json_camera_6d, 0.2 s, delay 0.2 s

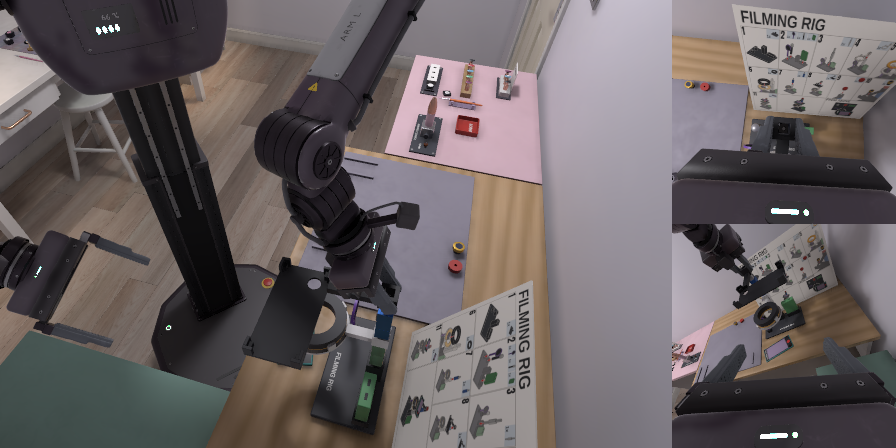R -304 107 615, 85 40 34, -31 91 -28, 110. L 79 105 630, 47 67 57, -27 72 -64, 28. Base. Camera 833, 3 -66 -75
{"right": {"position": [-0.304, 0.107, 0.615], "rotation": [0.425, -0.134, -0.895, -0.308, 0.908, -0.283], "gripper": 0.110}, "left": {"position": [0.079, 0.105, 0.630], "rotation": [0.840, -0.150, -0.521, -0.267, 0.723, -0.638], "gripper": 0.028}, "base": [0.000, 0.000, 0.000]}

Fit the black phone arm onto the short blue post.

{"right": {"position": [-0.304, 0.107, 0.615], "rotation": [0.424, -0.134, -0.896, -0.308, 0.909, -0.282], "gripper": 0.110}, "left": {"position": [0.080, 0.111, 0.636], "rotation": [0.843, -0.148, -0.517, -0.266, 0.721, -0.640], "gripper": 0.013}, "base": [0.000, 0.000, 0.000]}
